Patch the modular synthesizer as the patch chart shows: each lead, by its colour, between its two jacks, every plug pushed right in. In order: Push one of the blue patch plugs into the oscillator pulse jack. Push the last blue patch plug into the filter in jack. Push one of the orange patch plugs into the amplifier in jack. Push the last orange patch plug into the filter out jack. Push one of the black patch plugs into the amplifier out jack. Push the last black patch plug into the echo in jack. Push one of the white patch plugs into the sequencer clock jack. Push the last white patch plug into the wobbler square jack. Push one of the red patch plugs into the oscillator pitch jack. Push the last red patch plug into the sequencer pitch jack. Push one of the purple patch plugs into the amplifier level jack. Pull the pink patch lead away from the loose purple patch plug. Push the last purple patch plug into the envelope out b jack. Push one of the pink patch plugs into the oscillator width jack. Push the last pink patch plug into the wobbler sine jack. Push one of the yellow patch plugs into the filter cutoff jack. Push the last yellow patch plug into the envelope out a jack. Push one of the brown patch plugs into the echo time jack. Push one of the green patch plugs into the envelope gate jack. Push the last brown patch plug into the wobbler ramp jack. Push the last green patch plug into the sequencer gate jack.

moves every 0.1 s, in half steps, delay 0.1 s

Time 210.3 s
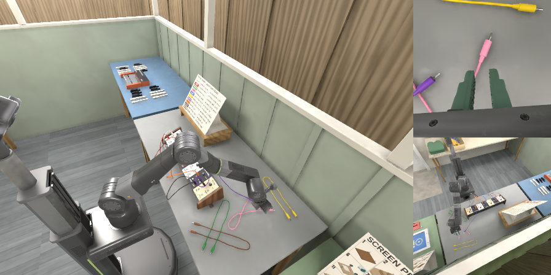C541 R581743390539591513553489416018e483636389

R484484512467440499500
R484488512466438501500
R484490514468438501500
R484492514468438501500
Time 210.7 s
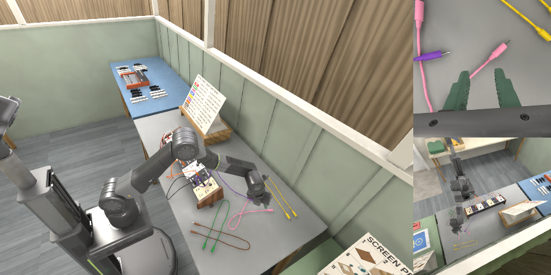C541 R578741393534594506584473453032e480634392

R482492512470438504500
R484494512470438504500
R486494513470438504500
R484494514469438506500
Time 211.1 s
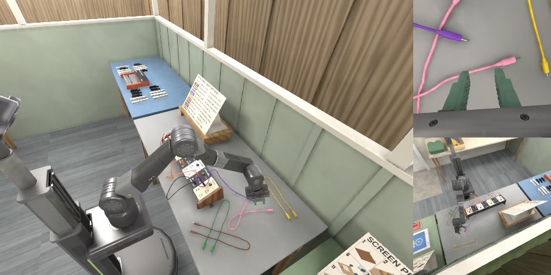C541 R574739396530595498595471511032e479633396

R484492514471438506500
R484492512471438506500
R485494510471438506500
R486496513471438508500
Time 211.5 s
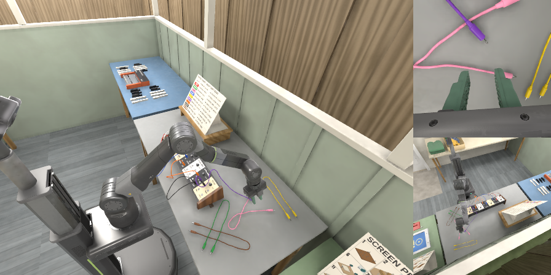C541 R571738398528596492582481553032e478632399

R486494513470440510500
R486494513472440511500
R486494513472438511500
R486494513472438511500
